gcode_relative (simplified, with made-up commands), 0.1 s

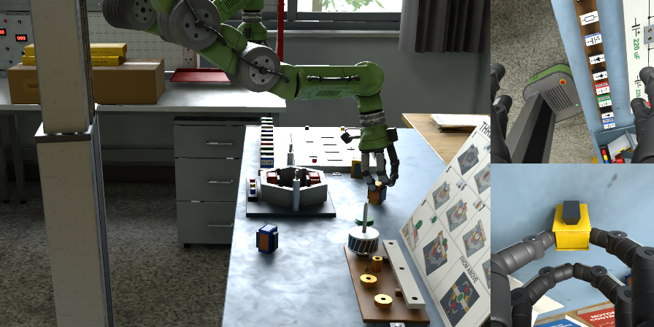R 618 -100 54, 18 -19 -97, 71 71 0, 27, tips 18 -21 146, 18 22 146, -18 5 141, -18 -5 141. L 390 442 241, 0 0 -100, 88 -48 0, 126, tips 18 74 147, 18 -74 147, -18 -74 147, -18 74 147. Base. Camera 50 -1366 574, 16 93 -33, 98 -17 0

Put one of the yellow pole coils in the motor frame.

T1 G91 G1 X-0.8 Y-0.2 Z12.1 A0.0 B0.0 C0.0 S12.7
